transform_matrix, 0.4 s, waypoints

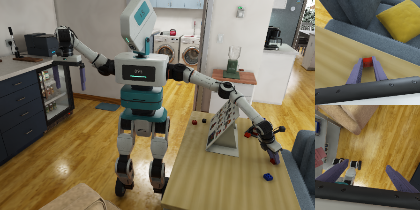R 407 -303 394, 0 0 -100, 0 -100 0, 128. L 325 823 21, -20 46 -87, 91 41 1, 31. Base. Camera 1455 296 812, -90 -12 -41, -15 99 3
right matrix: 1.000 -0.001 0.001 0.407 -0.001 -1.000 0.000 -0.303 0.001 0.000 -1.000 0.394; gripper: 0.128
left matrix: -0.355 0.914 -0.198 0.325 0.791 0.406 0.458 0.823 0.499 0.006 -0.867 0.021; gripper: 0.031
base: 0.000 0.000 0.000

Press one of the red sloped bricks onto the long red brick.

left matrix: -0.385 0.899 -0.209 0.305 0.781 0.438 0.445 0.823 0.491 0.008 -0.871 0.042; gripper: 0.000
